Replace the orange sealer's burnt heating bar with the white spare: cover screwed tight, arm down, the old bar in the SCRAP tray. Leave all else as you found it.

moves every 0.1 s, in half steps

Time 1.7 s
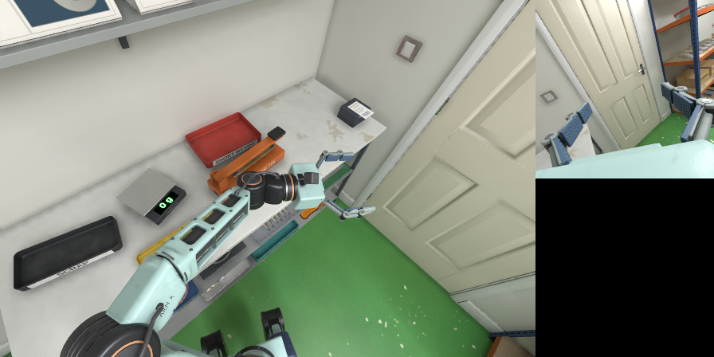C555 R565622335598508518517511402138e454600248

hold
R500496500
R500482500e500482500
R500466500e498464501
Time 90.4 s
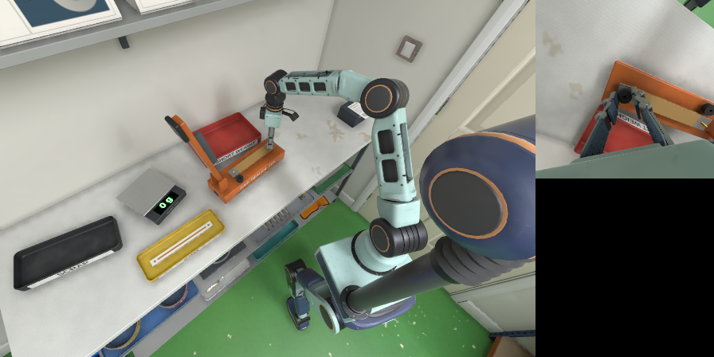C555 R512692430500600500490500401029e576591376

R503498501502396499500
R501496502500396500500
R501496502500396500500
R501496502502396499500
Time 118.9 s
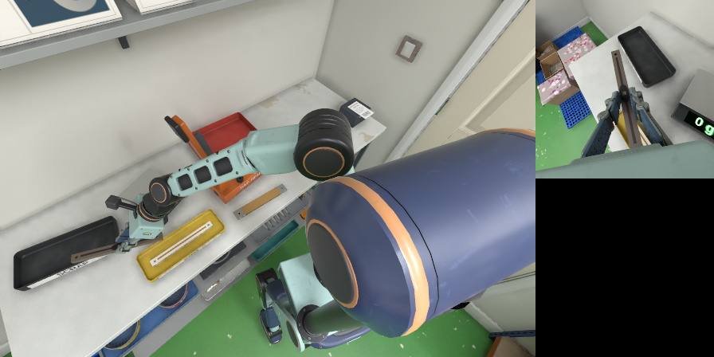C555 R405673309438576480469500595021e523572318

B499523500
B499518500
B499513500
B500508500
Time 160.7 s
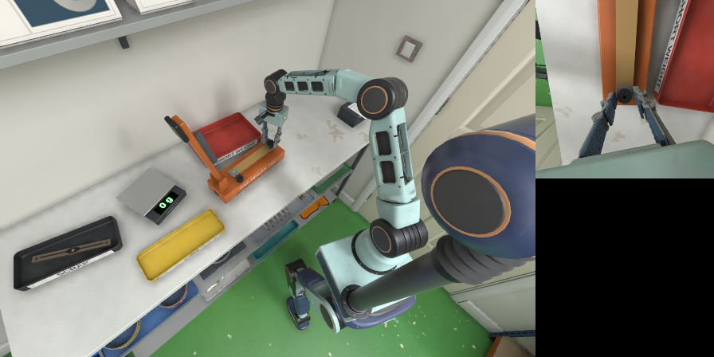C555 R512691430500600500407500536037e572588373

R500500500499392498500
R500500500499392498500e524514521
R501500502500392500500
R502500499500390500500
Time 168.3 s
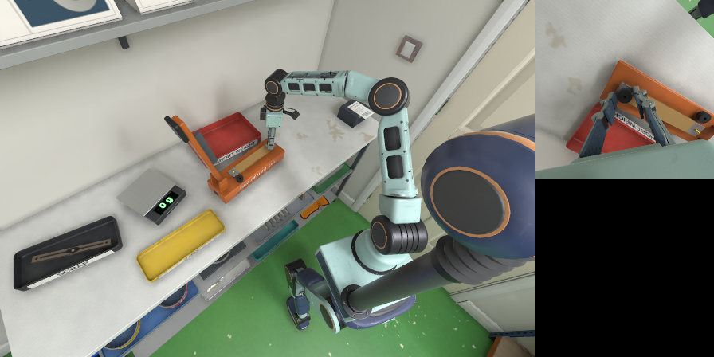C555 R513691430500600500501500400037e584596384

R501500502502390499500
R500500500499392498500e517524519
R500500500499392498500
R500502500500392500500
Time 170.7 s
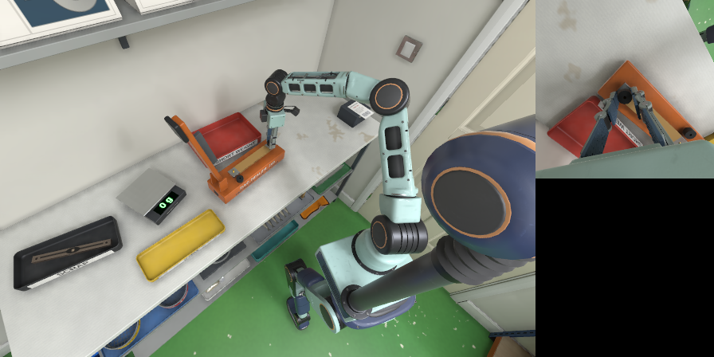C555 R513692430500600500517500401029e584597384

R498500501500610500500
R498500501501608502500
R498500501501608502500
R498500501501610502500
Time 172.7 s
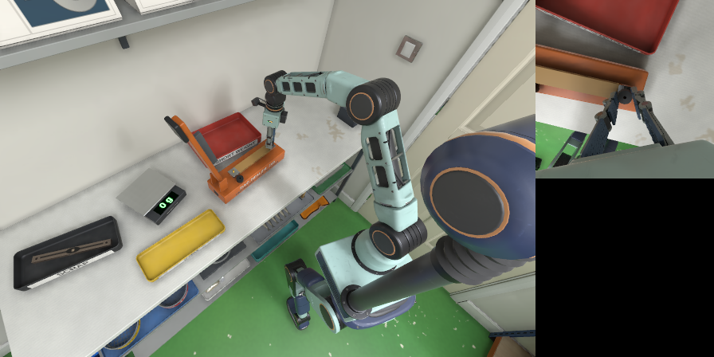C555 R512692430500600500527500596029e564587367

R502502499500488500510
R502502499500470500508
R502502499500438500500
R500500500500406500500
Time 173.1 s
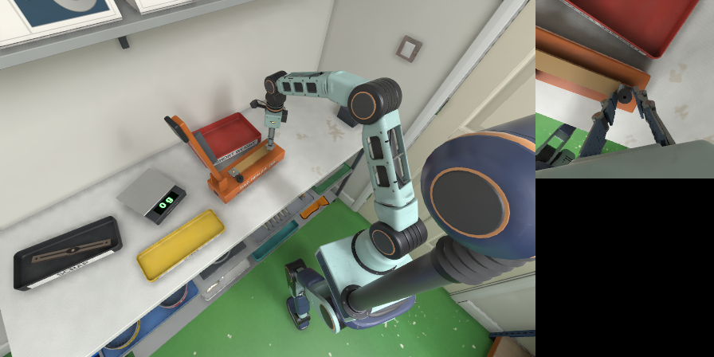C555 R513692430500600500503500600037e565587368

R500498500500394500500
R498498501502392499500e524506519
R498500501502392499500
R500500500500390500500
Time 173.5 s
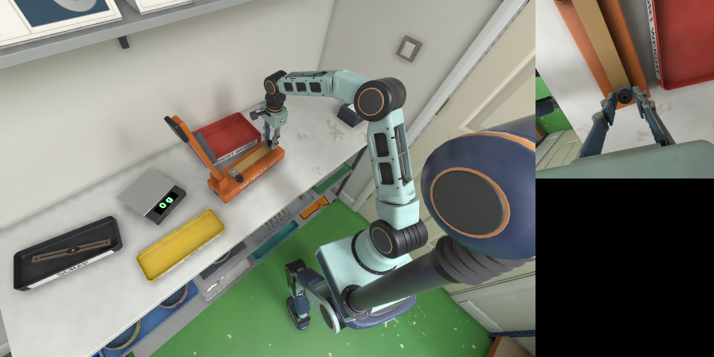C555 R512692430500600500437500578037e570588372

R500500500500392500500
R500500500500392500500
R500500500499392498500e524512521
R500500500500392500500
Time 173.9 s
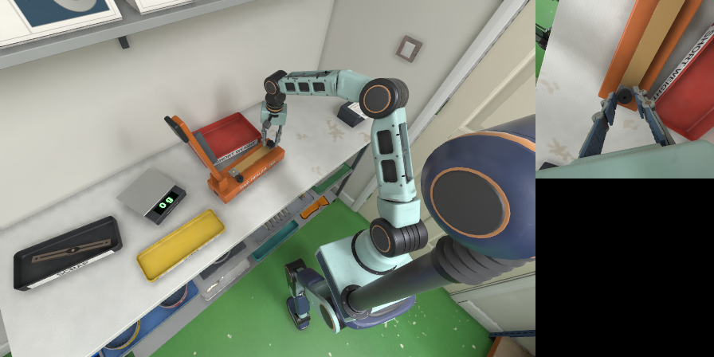C555 R513692430500600500400500496037e575590376

R500500500500392500500
R500500500502394499500
R500500500502392499500
R500500500499392498500e523520522
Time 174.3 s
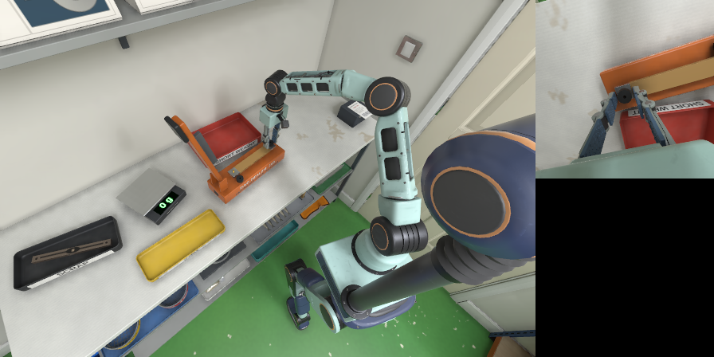C555 R513692430500600500435500424037e579592379

R500500500499392498500
R501500502500392500500
R500500500500394500500
R500502500500392500500e520522520
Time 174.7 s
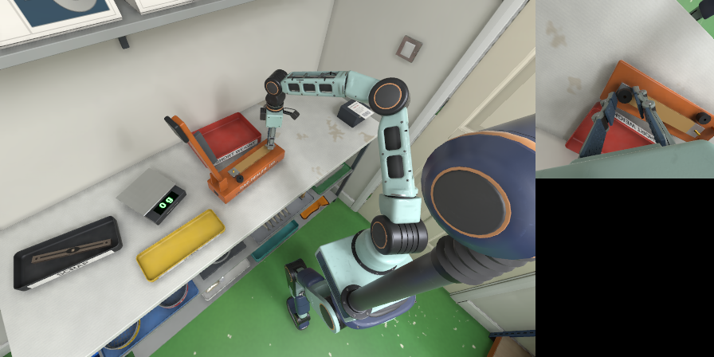C555 R513692430500600500502500400037e584597384

R500500500500392500500
R500500500502390499500
R498500501502392499500e517524517
R500500500499392498500
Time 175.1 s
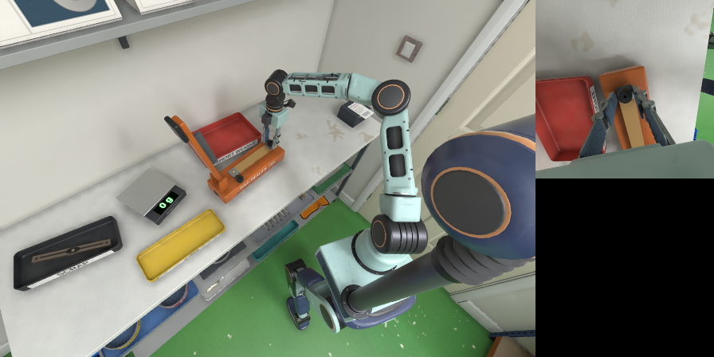C555 R512692430500600500581500441037e588601388

R500500500499392498500
R500500500500390500500
R500500500500392500500e517526517
R501500502502398499500
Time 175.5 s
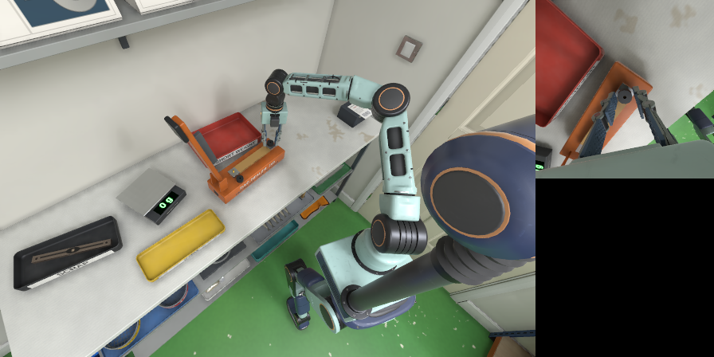C555 R512692430500600500598500519037e590607392

R500502500502436499500
hold
hold
hold
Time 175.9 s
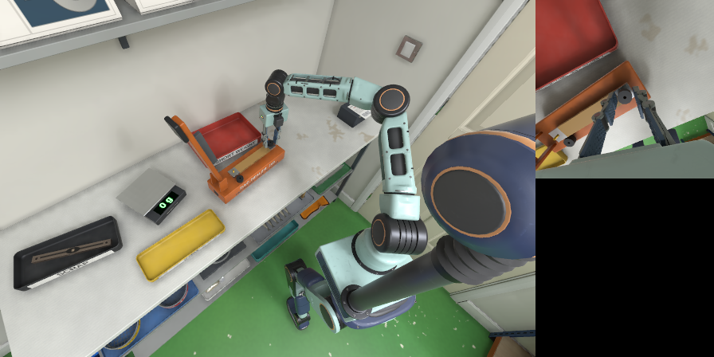C555 R513692430500600500589500546037e591608393

R500498500500512500488
R500498500498528501500
R500500500498562501500
R500502500500594500500e492484488
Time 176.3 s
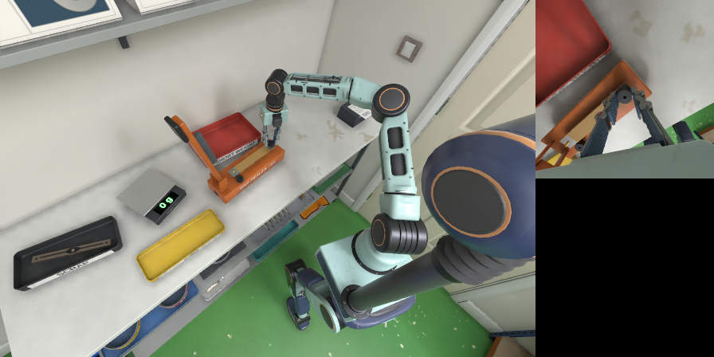C555 R513692430500600500597500523029e590606391

R500502500500608500500
R500502500500608500500
R500502500500608500500
R500502500500608500500e486480486
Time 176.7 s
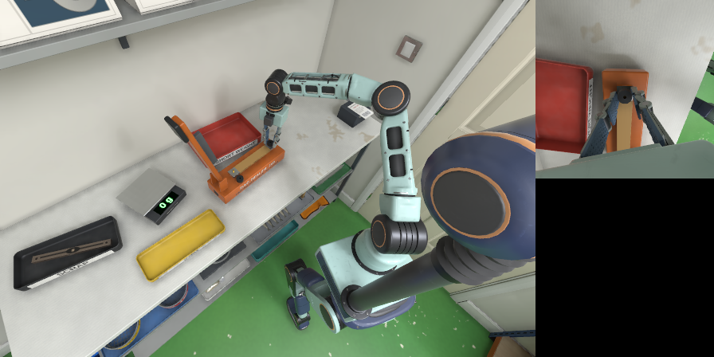C555 R513692430500600500584500445029e587601388

R498502501501610502500
R498502501501608502500
R498502501500608500500
R498502501500608500500
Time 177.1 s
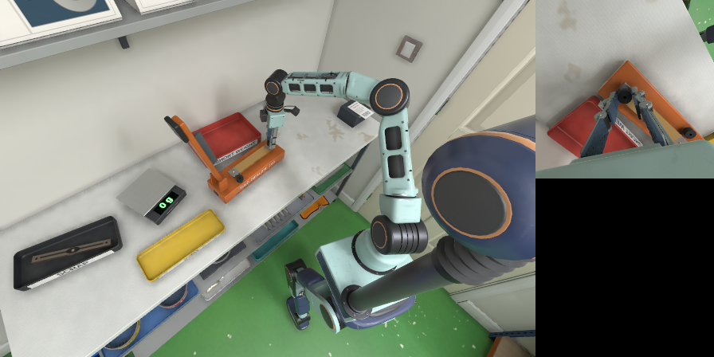C555 R513692430500600500527500404029e584597384

R498502501501610502500e484484485
R498502501501608502500
R498502501500608500500
R498502501500608500500
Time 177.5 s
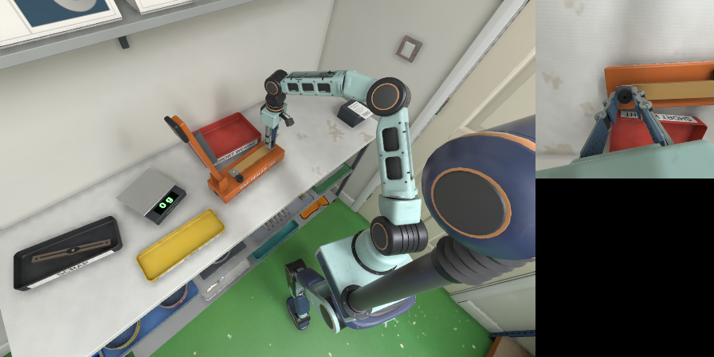C555 R513692430500600500439500421029e579593380

R498502501501610502500
R498502501501608502500e482488485
R498502501498608501500
R499502503498608501500
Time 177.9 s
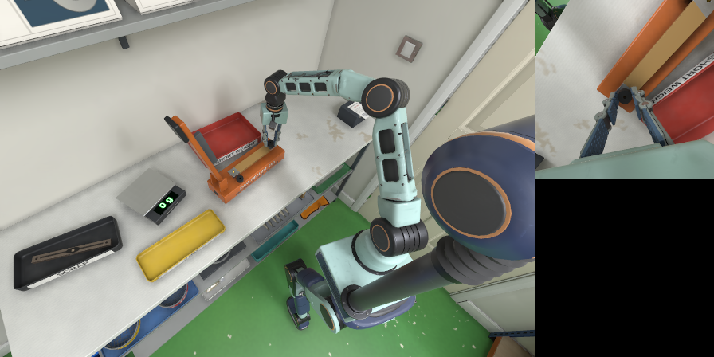C555 R513692430500600499400500492029e575590376

R501502502500608500500
R500502500502610499500
R500502500502610499500e481492483
R500502500500610500500
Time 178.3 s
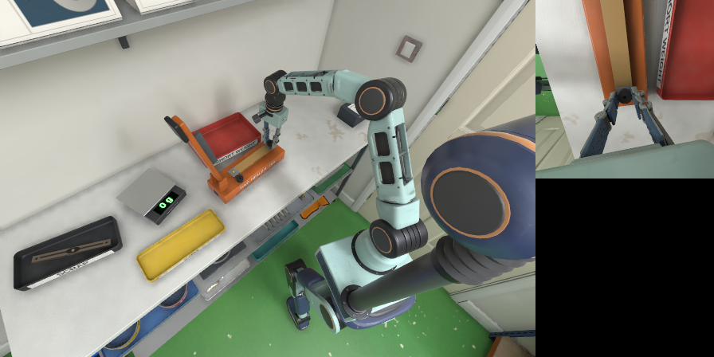C555 R512692430500600500426500567029e570588372

R500502500500610500500
R500502500500608500500
R500502500500606500500
R502502499500602500500
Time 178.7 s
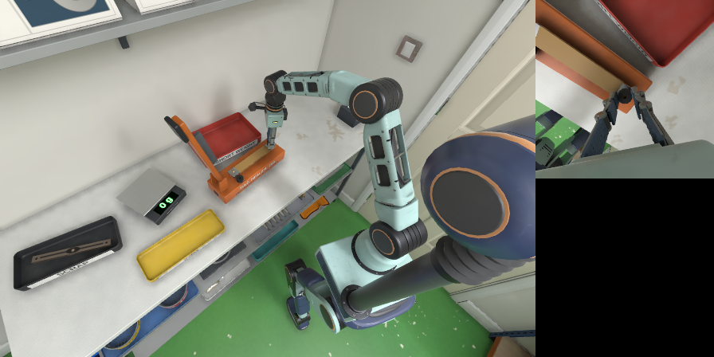C555 R512692430500600500488500599029e565587368

R502502499500564500500
R502502499500522500500
hold
hold
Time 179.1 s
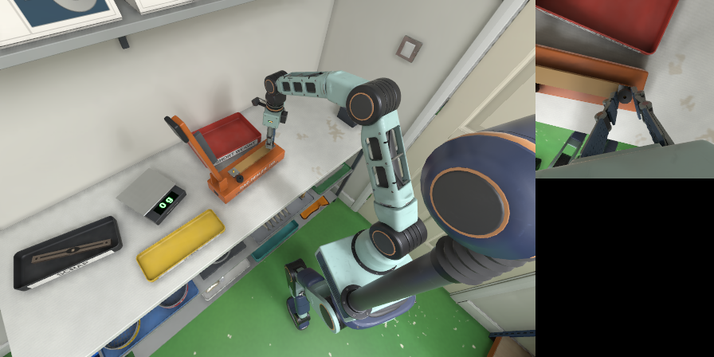C555 R512692430500600500527500596029e564587367

R502502499499488498510
R502502499499470498508
R500502500500438500500e517502513
R498500501500406500500
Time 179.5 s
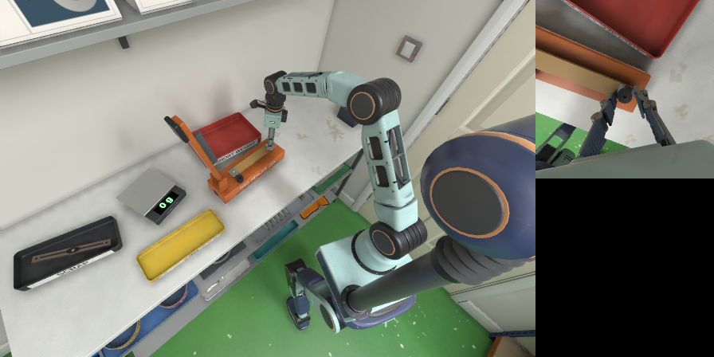C555 R513692430500600500503500600039e565587368

R501498502500394500500
R498498501500392500500
R500498500502390499500
R500500500500392500500e528508518
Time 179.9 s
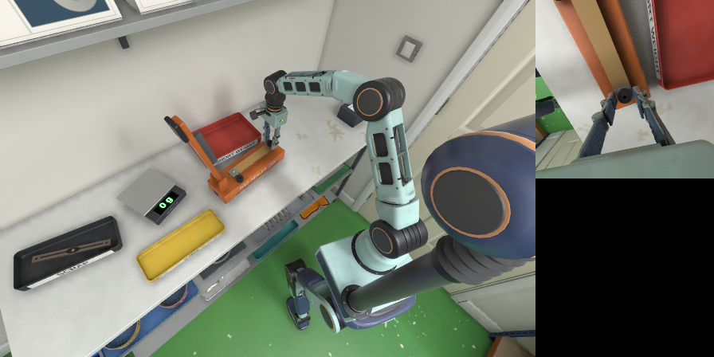C555 R513692430500600500430500571037e569588371

R500500500500390500500
R501500502500392500500
R499500498500392500500
R500500500500390500500
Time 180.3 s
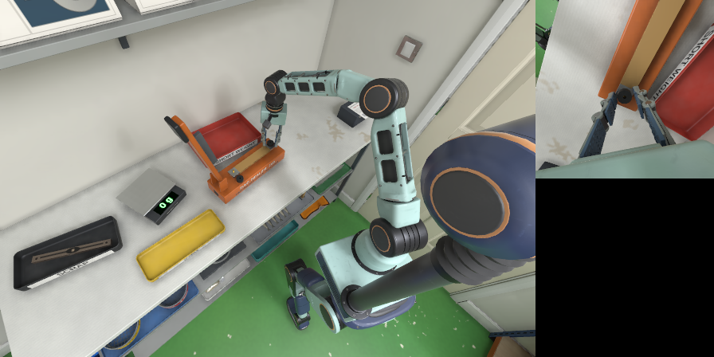C555 R513692430500600500400500496037e575590375

R500500500500392500500e524514521
R500502500500394500500
R501500502500392500500
R500500500502392499500
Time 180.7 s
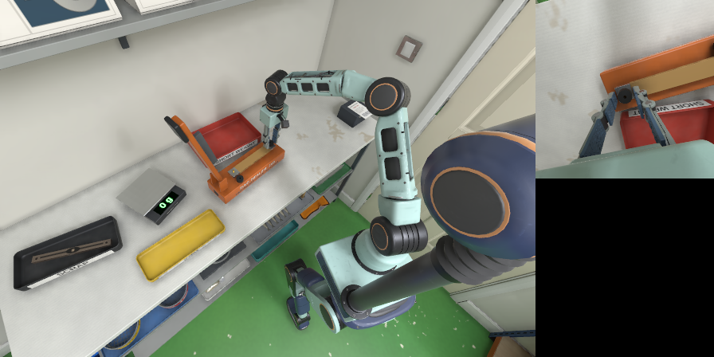C555 R513692430500600500427500431037e579593380

R500500500502390499500e522518520
R500500500499392498500
R501500502499392498500
R500500500500392500500
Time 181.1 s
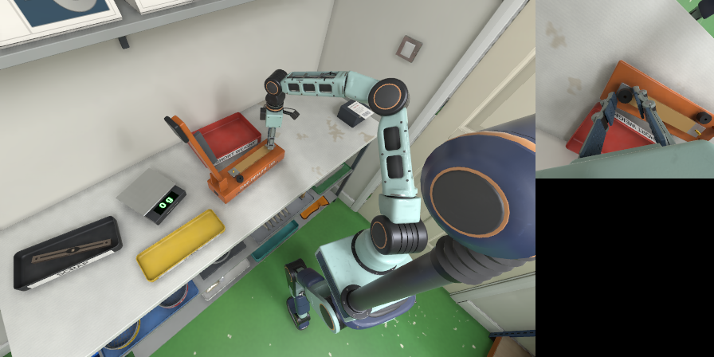C555 R513692430500600500511500401037e583597384

R500500500500390500500e522522520
R500502500502392499500
R498500501502390499500
R499500498500392500500e517524517
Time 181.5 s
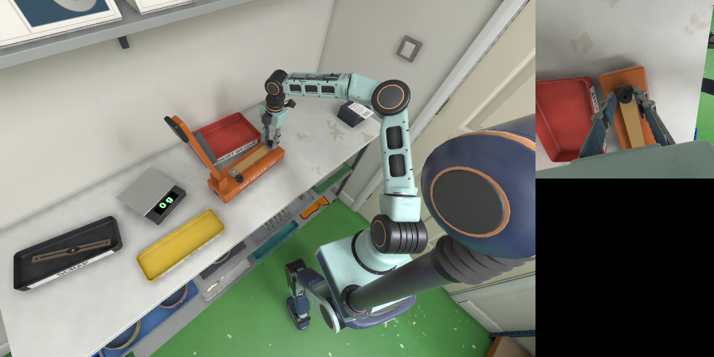C555 R513692430500600500581500441037e587601388

R500500500500392500500
R501500502501392497500e514526516
R500500500501390497500
R500500500500400500500
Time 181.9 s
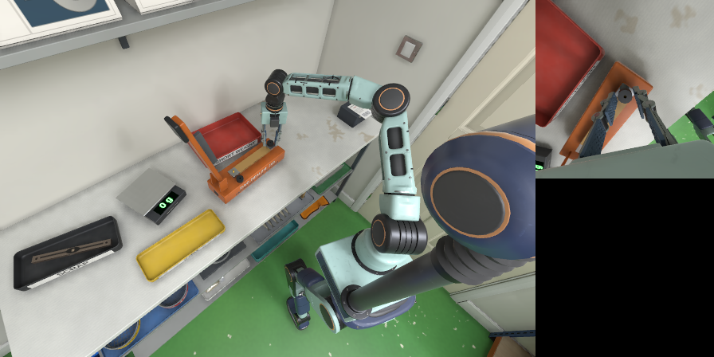C555 R512692430500600500600500509037e590607392

R500500500500438500500
R500500500500478500500
hold
R500500500
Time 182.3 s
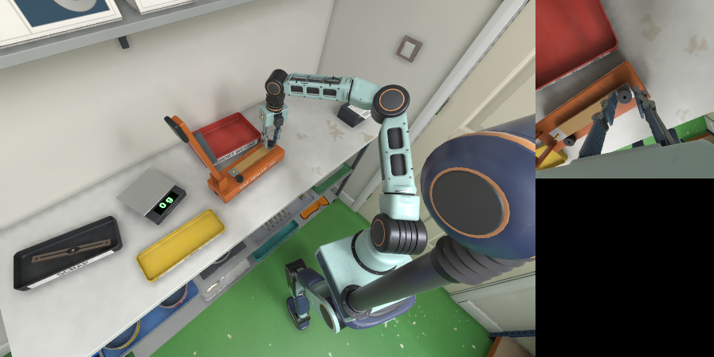C555 R513692430500600500589500546037e591608392

R500500500500504500488
R500500500500512500500
R500500500500528500500
R499502498500560500500e496492495
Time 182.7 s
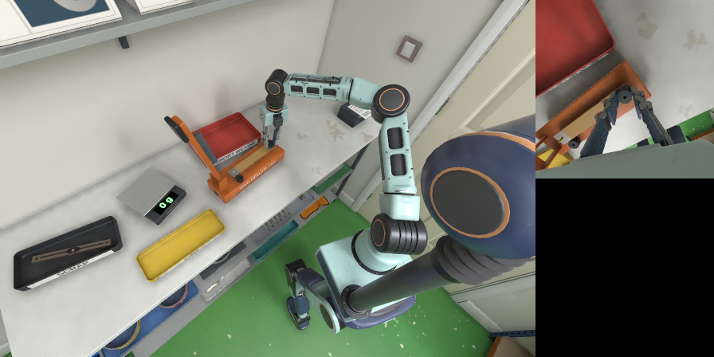C555 R513692430500600500593500537029e591607392

R500502500500592500500
R500502500498606501500
R500502500498608501500
R500502500500608500500e486478486
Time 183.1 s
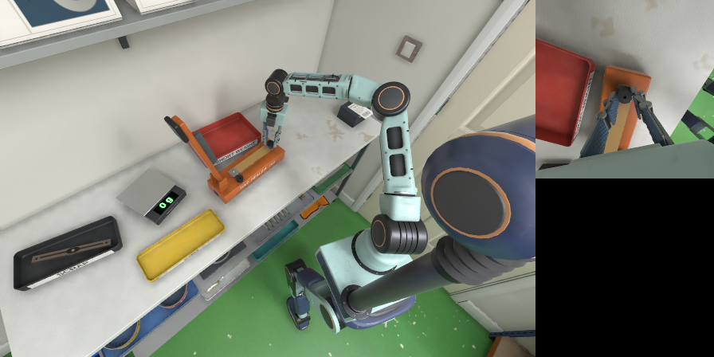C555 R513692430500600499596500472029e588603389

R499502498500608500500
R497502499500608500500
R497502499500610500500
R498502501500610500500e483482483
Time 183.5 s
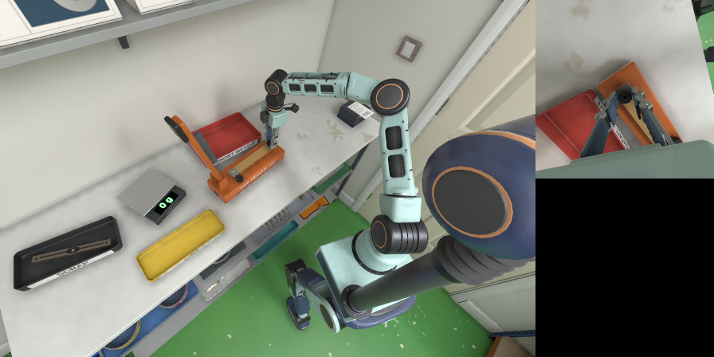C555 R513692430500600500536500407029e585598385

R498502501501610502500
R498502501501610502500
R498502501500608500500
R498502501500610500500e479488484
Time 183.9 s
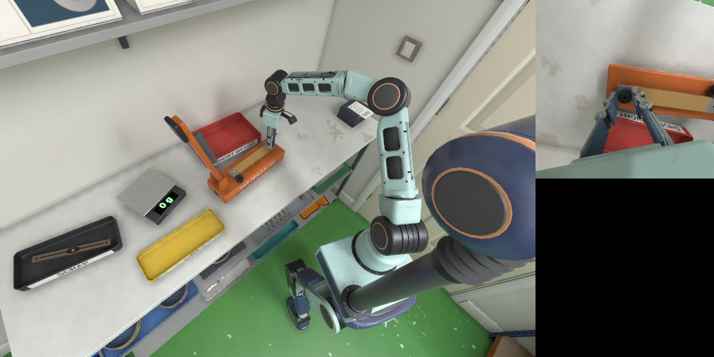C555 R513692430500600500456500410029e580594381

R498502501500608500500
R498502501501608502500
R498504501501608502500
R499504503500610500500
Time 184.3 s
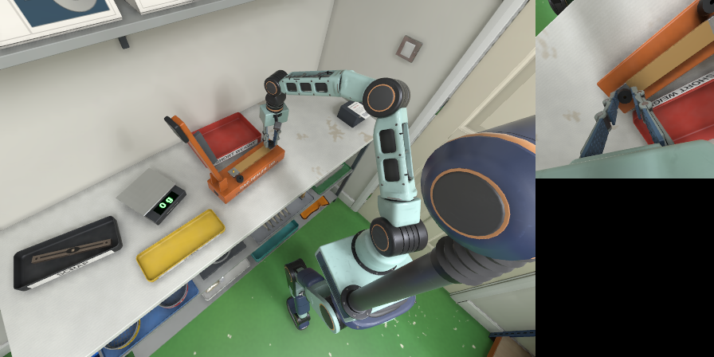C555 R513692430500600500404500471029e576591377

R499504503498610501500e481492488
R499504503500608500500
R501504502500608500500
R501504502500610500500
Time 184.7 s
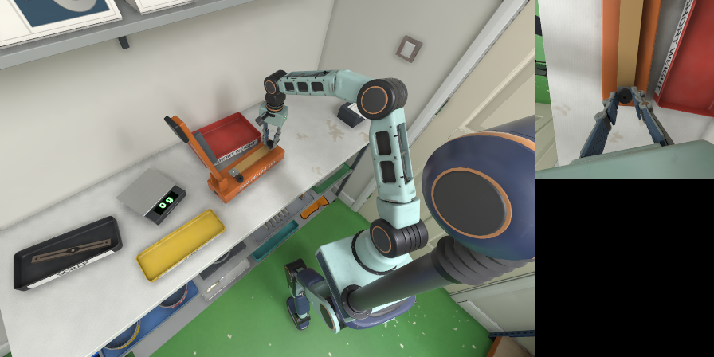C555 R512692430500600499414500551029e571589373

R501504502500608500500
R500504500500608500500e482494485
R500504500500610500500
R502504499500608500500
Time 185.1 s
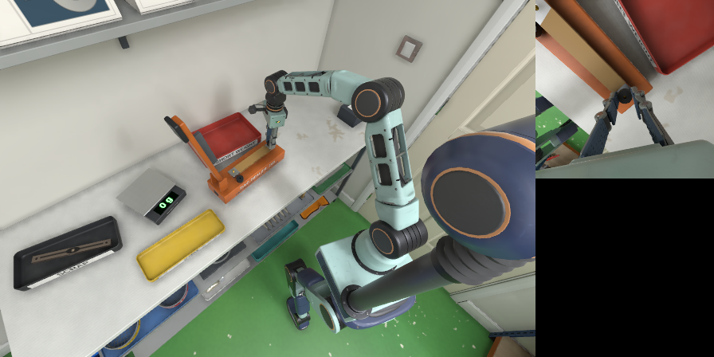C555 R512692430499600500480500598029e567587369

R502504499499600498500
R502504499499564498500
hold
hold
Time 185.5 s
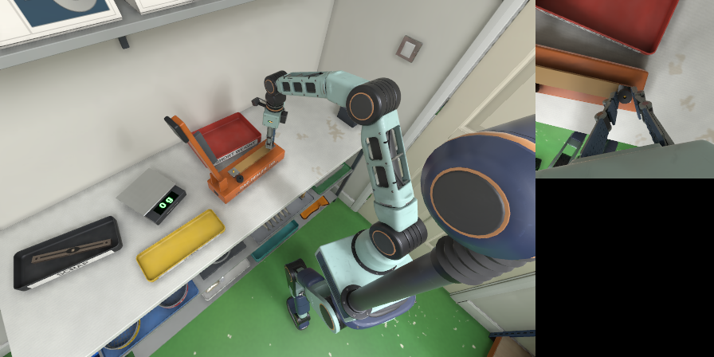C555 R512692430500600500527500596029e564587367

hold
R502504499499488498510
R502504499499470498508
R500502500500436500500
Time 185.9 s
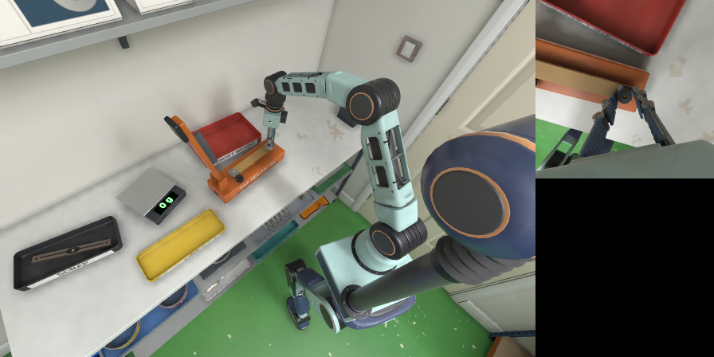C555 R513692430500600500522500598035e564587368

R499500498500408500500e525504517
R502500499500394500500
R501500502500390500500
R498500501500390500500
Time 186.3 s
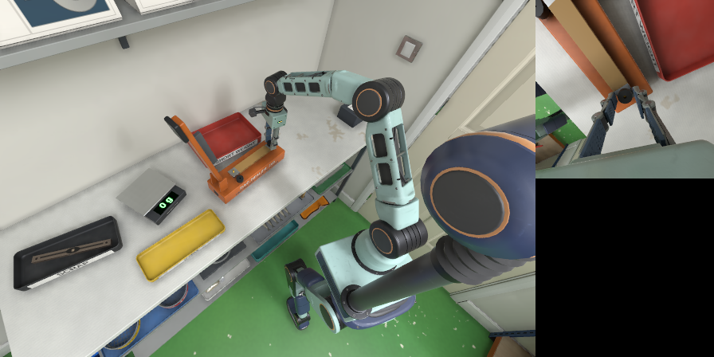C555 R513692430500600500446500584037e569588371

R500500500502392499500
R500500500500392500500e526508518
R500500500500390500500
R501500502500390500500
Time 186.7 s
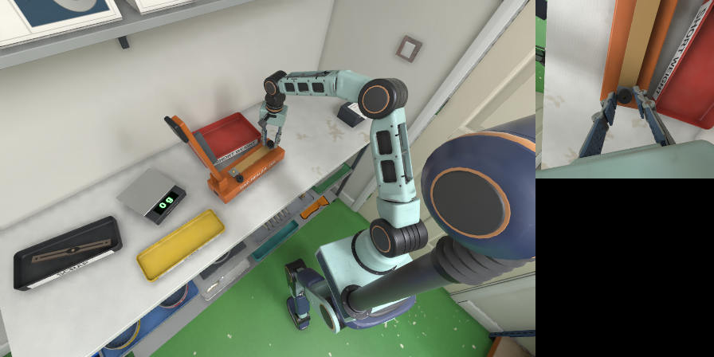C555 R513692430500600500401500516037e574590375

R500500500500392500500
R500500500500392500500e524514519
R500500500500392500500
R500500500502392499500
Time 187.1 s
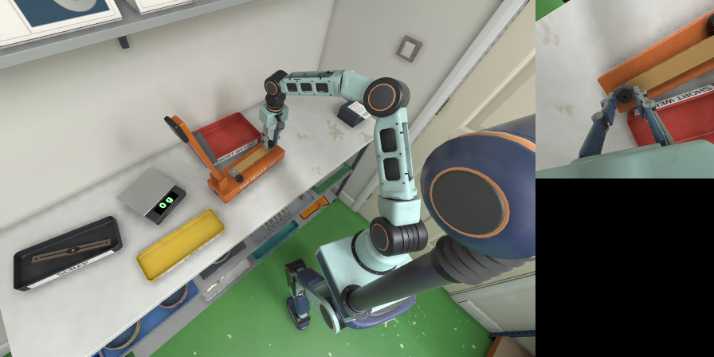C555 R513692430500600500421499439037e578592379

R500500500502392499500e522516520
R500500500499392498500
R500500500499392498500
R500500500500392500500
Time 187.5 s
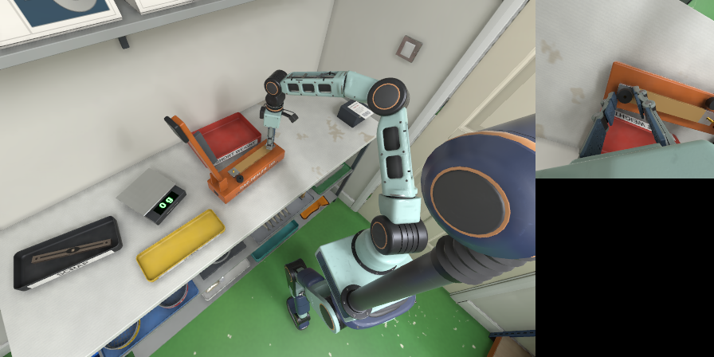C555 R513692430500600500491500400037e582596383

R500500500500392500500e522522520
R501500502502390499500
R500502500502392499500
R499500498500394500500
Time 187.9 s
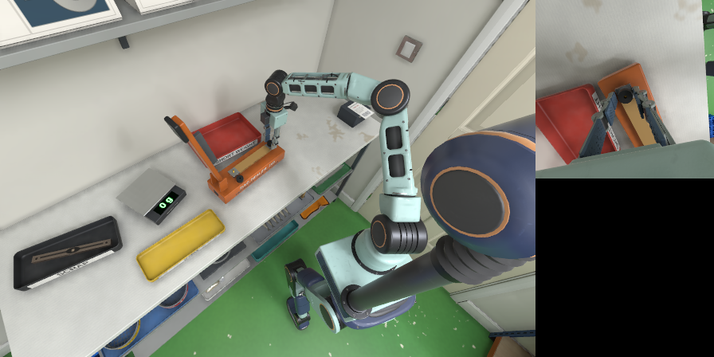C555 R513692430500600500567500426037e587600387

R500500500499392498500e517528519
R500500500500392500500
R500500500500392500500
R500500500502394499500
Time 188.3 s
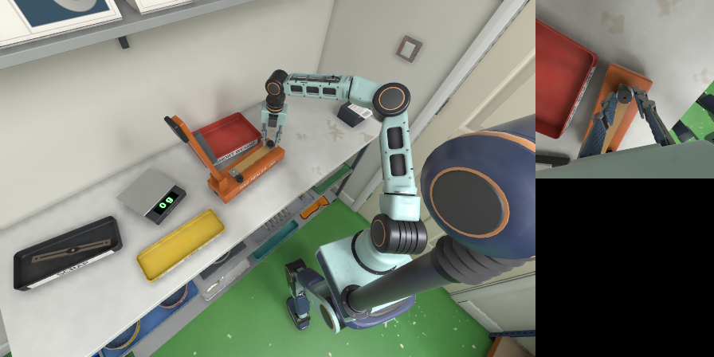C555 R513692430500600500600500499037e590606391

R498500501502400499500e512524515
R500500500499438498500
hold
R500500500500496500500
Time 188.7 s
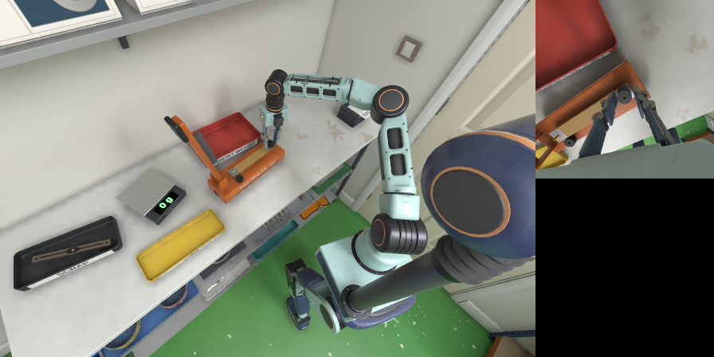C555 R513692430500600500589500545037e591609393

hold
hold
R500500500500514500481
R500500500500528500500
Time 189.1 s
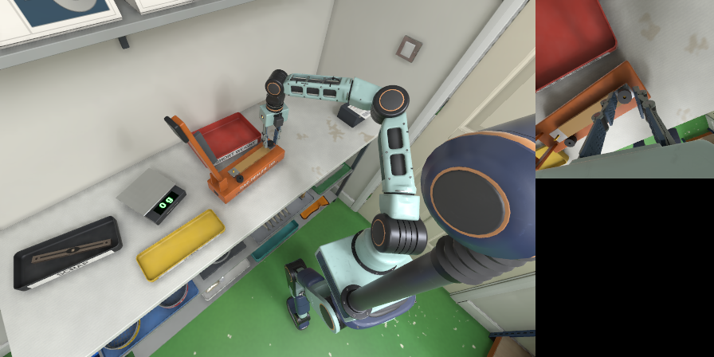C555 R513692430500600500591500543036e591609393

R499500498500554500500
R500500500500578500500
R500500500500588500500e492484490
R500500500500590500500
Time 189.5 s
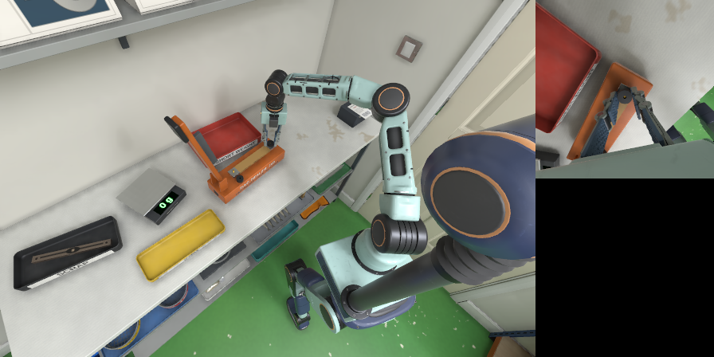C555 R513692430500600500600500492028e590605391

R500500500501590502500
R500500500501588502500
R500500500501584502500
R498500501501576502500e492488490
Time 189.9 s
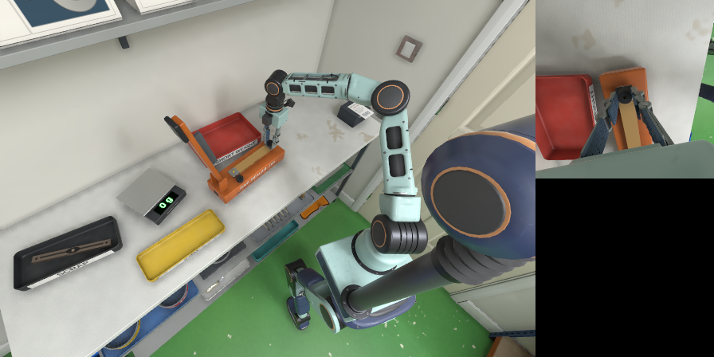C555 R513692430500600500578500438028e587601387

R498500501501566502500
R498500501501554502500
R498500501501548502500
R498500501500540500500
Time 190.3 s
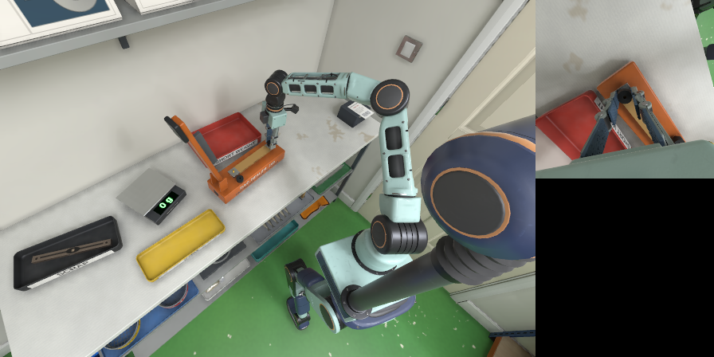C555 R513692430500600500543500410028e585599386

R498500501500526500500
hold
hold
R501500502500502500515
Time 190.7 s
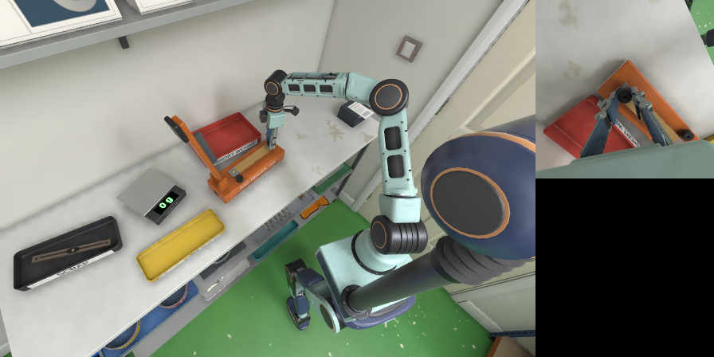C555 R513692430500600500530500405029e585598385

hold
hold
hold
hold
hold
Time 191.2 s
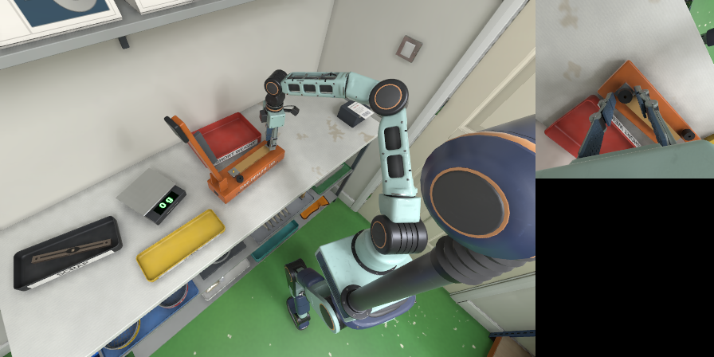C555 R513692430500600500529499404044e584598385

R499482498
R499464498
R499452496500496500500
R495454491500488500500
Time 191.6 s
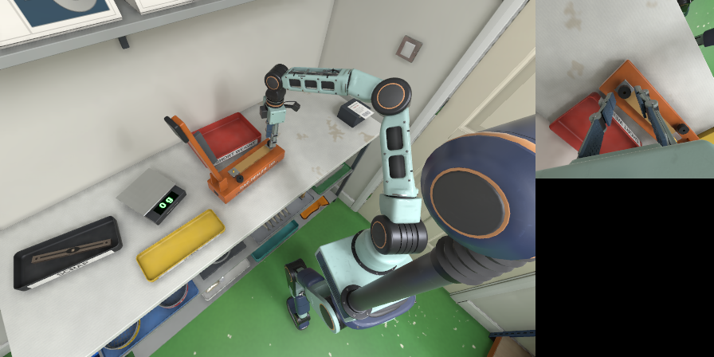C555 R512685430500600500530500405044e585596383

R482464474500464500500
R469480454500438500500e499496498
R454490438502414499500e494502502
R446494426502398499500e488506502
